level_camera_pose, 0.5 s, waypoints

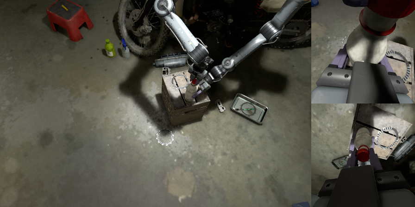R 234 1100 698, -1 100 0, -72 -1 69, 33. L 230 1234 699, -74 57 -35, -42 0 91, 69. Base. Camera 1613, 0 90 45, 100 0 0
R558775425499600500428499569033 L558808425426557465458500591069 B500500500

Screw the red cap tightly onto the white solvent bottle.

R559776424499600500428500569000 L558808425426557465458500591061
